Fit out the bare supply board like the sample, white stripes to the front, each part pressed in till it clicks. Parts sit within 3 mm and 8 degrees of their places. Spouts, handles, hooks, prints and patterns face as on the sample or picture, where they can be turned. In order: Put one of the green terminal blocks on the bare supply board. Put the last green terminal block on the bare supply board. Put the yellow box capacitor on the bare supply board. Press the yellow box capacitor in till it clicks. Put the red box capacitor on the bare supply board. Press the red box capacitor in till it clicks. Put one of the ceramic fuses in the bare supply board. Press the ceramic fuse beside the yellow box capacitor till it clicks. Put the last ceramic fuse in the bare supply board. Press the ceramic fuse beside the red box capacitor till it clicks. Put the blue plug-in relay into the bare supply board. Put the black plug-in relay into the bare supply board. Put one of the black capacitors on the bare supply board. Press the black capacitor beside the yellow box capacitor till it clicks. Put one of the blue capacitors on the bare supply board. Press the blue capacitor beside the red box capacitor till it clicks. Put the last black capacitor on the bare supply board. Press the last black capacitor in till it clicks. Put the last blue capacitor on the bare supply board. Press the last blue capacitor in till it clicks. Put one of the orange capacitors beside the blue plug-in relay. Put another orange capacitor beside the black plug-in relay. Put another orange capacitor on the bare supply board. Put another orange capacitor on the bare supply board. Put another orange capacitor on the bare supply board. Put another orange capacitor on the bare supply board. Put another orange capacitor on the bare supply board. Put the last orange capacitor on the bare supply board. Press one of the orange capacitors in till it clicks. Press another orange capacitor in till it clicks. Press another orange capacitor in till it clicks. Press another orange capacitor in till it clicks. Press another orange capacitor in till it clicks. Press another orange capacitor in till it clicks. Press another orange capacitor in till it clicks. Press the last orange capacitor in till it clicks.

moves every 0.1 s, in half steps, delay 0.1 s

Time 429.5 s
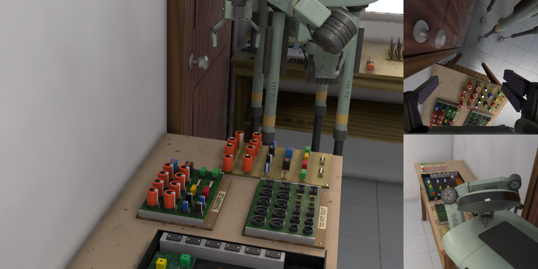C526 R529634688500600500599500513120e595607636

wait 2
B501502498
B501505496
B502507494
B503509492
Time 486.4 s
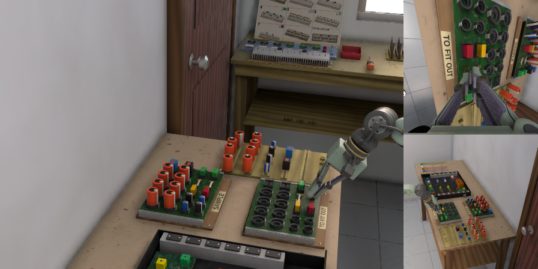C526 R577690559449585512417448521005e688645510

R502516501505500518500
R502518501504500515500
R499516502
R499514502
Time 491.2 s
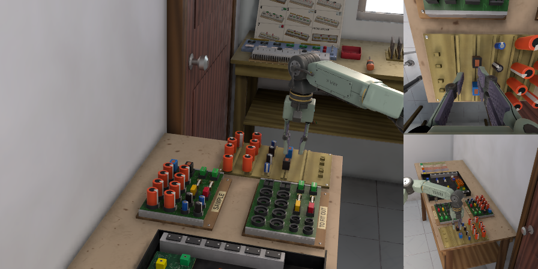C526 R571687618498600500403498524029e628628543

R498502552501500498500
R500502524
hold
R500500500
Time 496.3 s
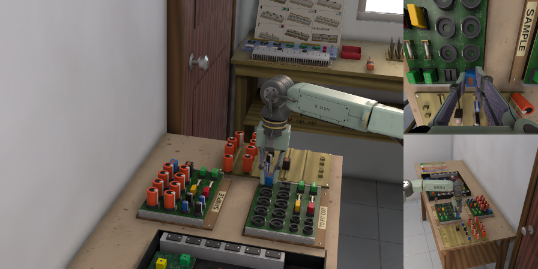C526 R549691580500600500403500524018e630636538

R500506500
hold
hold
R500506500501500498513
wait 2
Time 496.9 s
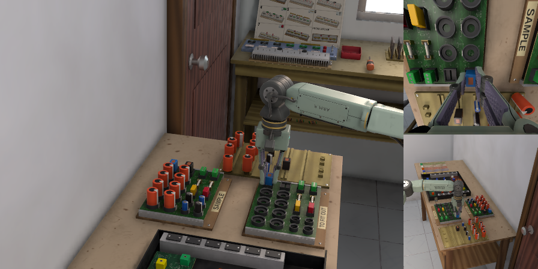C526 R549691580500600500403500524019e630635538

hold
hold
hold
R500490500
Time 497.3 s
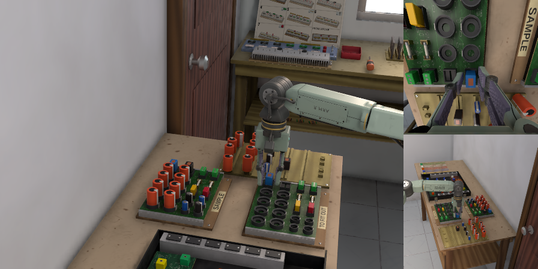C526 R549692580501600500403500524031e630636538

R499472502
R506462511
R516464527
R529476551
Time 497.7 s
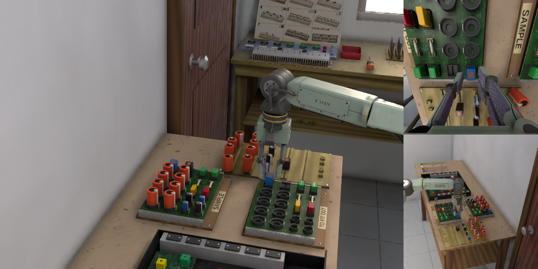C526 R550686581500600501403500524031e630633539

R541488578
R549502593e490496511
R552512597
R545516583
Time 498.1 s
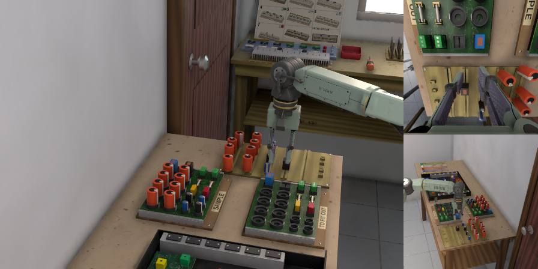C526 R560685598500600500403500524031e629630541

R531512556
R517508530
R507504514
hold
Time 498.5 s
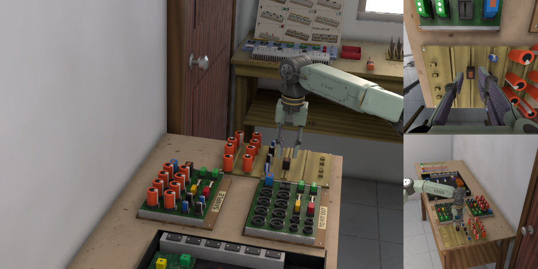C526 R565687609500600500403500524031e627630543

hold
R500500500500500500500
R500504500
R499512497
R499522497
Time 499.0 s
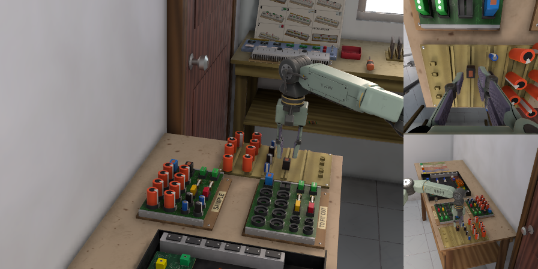C526 R566687609500600500403500524031e627630544

R500530500
R500530500
R500522500
R500514500
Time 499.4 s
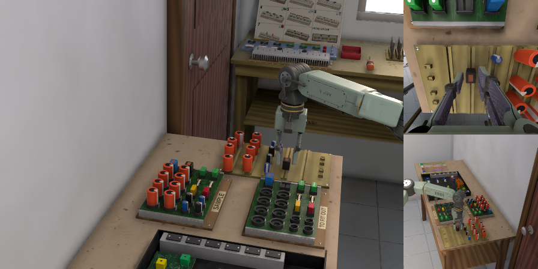C526 R565693609500600500403500524031e627632543

R500508500
R500502500
hold
hold
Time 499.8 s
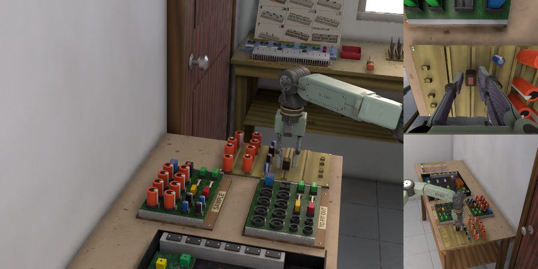C526 R565695609500600500403500524031e627633543

R500500500500500500469
hold
hold
hold
hold
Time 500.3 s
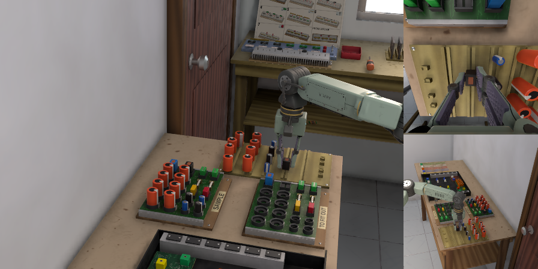C526 R565695609500600500403500524020e627633543

hold
hold
hold
R499488497
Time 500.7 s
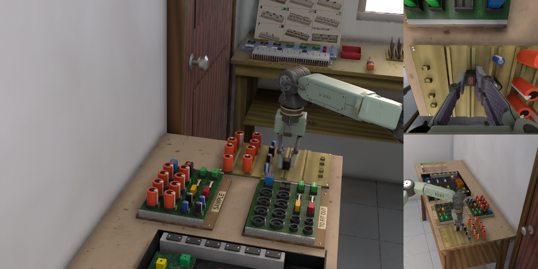C526 R565695609500600500403500524020e627633543

R498464490
R495450467
R490452431
R483466399
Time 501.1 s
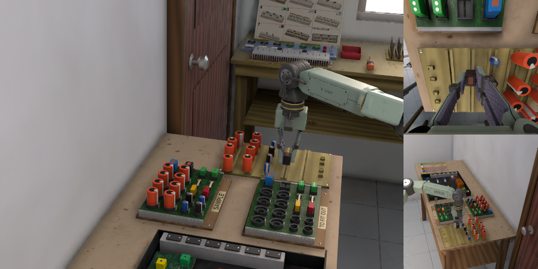C526 R565688606500600500403500524019e628631542

R480484381
R483500393
R488510417
R494510455
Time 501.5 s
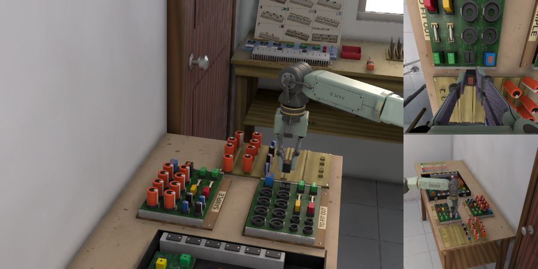C526 R561684583501600501403500524019e637630534

R498506481
hold
hold
hold
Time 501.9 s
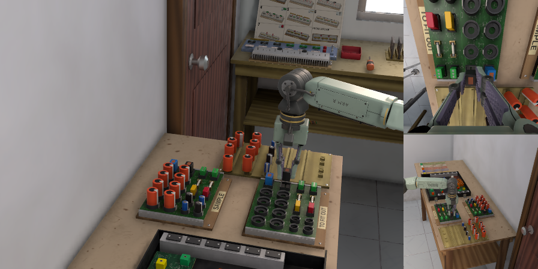C526 R560686577500600500403500524019e638631532

R499510502
R499522502
R499526502
R499524502
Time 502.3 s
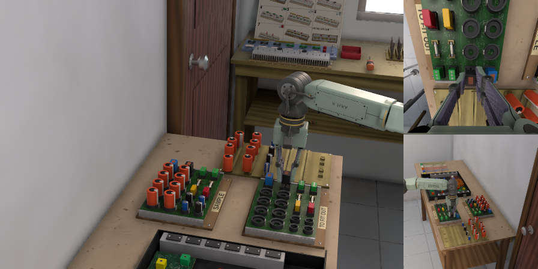C526 R560689577501600500403500524019e638632532

R499526502
R499532502e498522495
R499522502
R499508502
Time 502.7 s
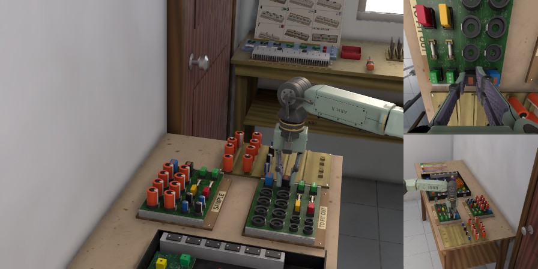C526 R560691577500600500403500524019e638635531

R499506502
hold
hold
R499506502500500500510
R499506502500500500508
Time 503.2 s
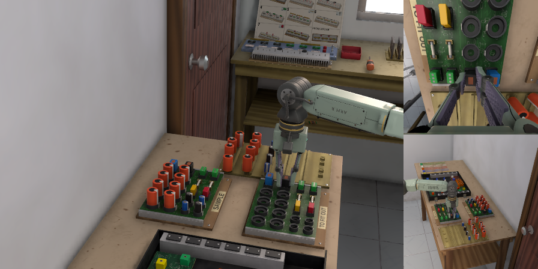C526 R560691577500600500403500524019e638635531

hold
hold
R502490501
R500474500
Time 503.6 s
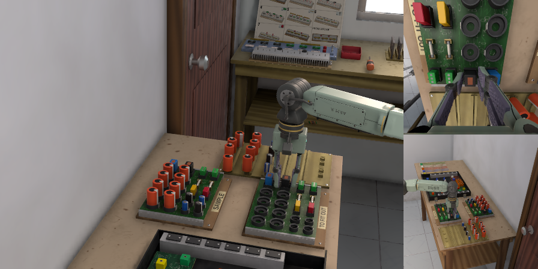C526 R560692577500600500403500524030e638635531

R499462502
R498462508
R499474526
R497490554
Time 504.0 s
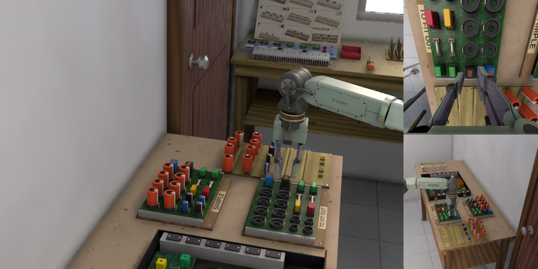C526 R560685579500600500403500524028e638632532

R494498581500498500500
R492500604
R493502611500498500500
R492502613500498500500
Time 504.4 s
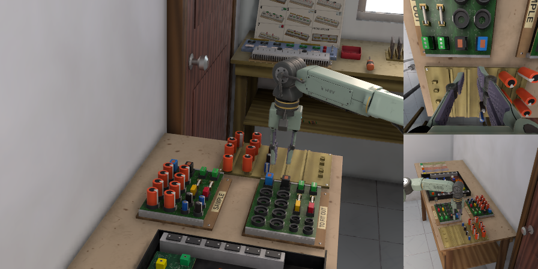C526 R559684598500600500403500523028e631630540

R492502613500498500500
R493502609500498500500
R493502591502498501500
R495502564502498501500e473510538
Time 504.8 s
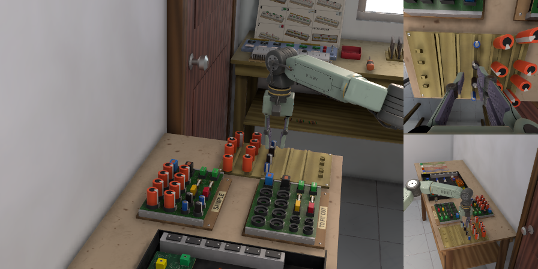C526 R557684621501600499402501521028e620629554

R497502534e486506520
Re495502506
hold
hold
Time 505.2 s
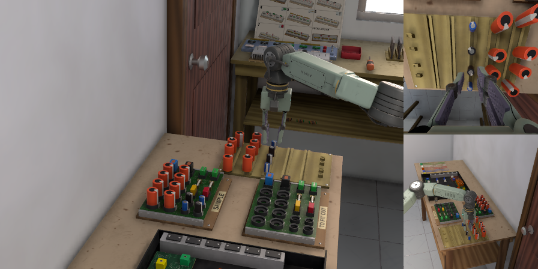C526 R557685628500600500402500521028e616629560

hold
R500504500
R499510497
R499522497
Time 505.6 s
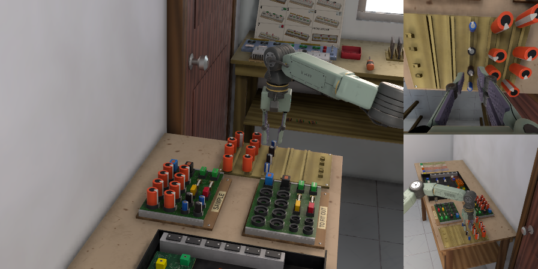C526 R557685628500600500402500521028e616630560

R500530500
R500534500
R500530500
R500524500
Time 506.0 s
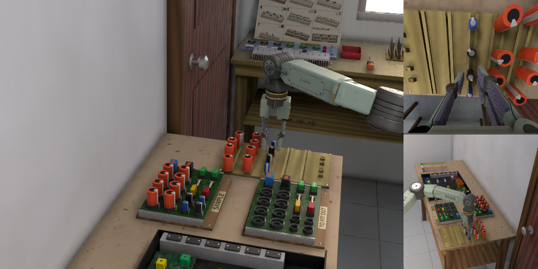C526 R557691627500600500402500521028e616632559

R500516500
R500508500
hold
hold
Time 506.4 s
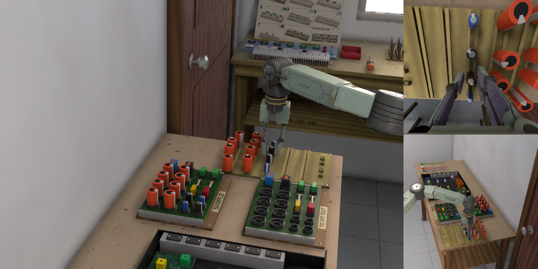C526 R557695627500600500402500521028e615634559

R500500500500500500472
hold
hold
hold
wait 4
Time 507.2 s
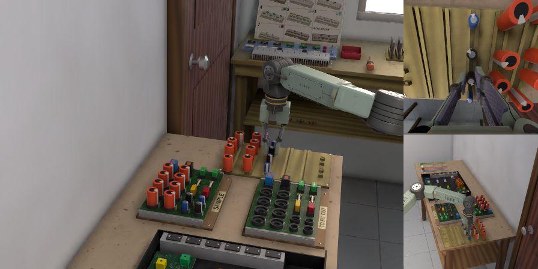C526 R557694627500600500402500521016e615634559

hold
hold
hold
hold
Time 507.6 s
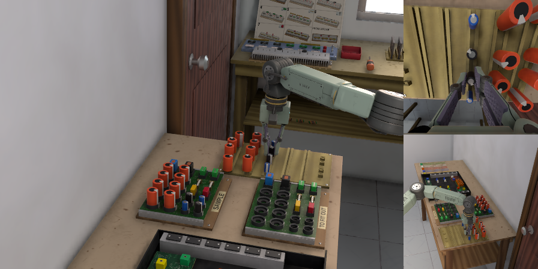C526 R557695627500600500402500521016e615634559

R500496500
R501476494500504500500
R501454478500512500500
R504438444500534500500
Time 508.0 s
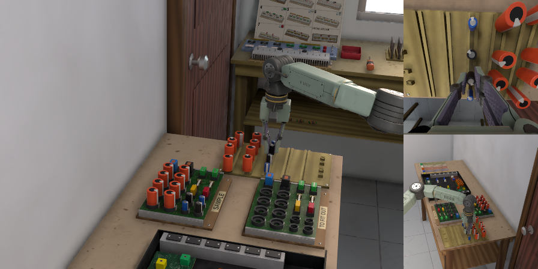C526 R557691626500600500403500523015e616633559

R504438409500556500500
R505460385500568500500
R506486373498578499500
R506500368498582499500
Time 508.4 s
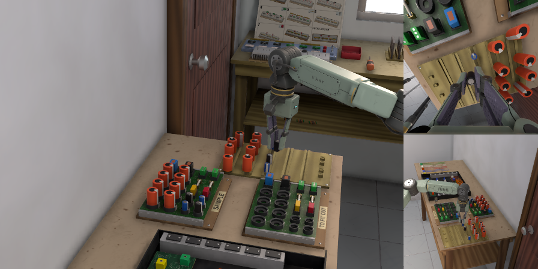C526 R558680606500600500421499561015e624630548

R507500366498582499500
R506500368500580500500e548526443
R507500366500584500500e549528448
R506502368498582499500e544524457
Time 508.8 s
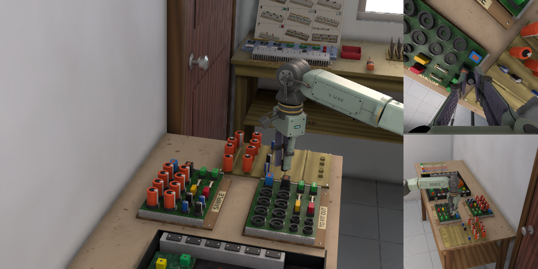C526 R559680577500600501470499596015e635635534

R506502368497582501500e544514463
R507504371497580501500e545494470
R506510377498576499500e540494476
R504524405500560500500
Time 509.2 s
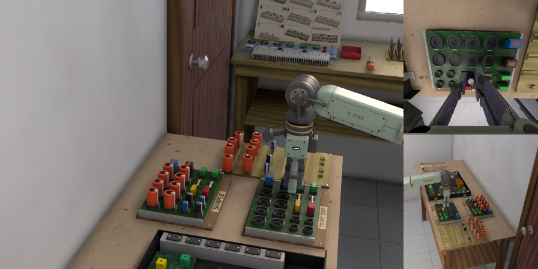C526 R560681549500600500530500595015e645638525

R503536442500538500500
R499526473497520501500
hold
hold
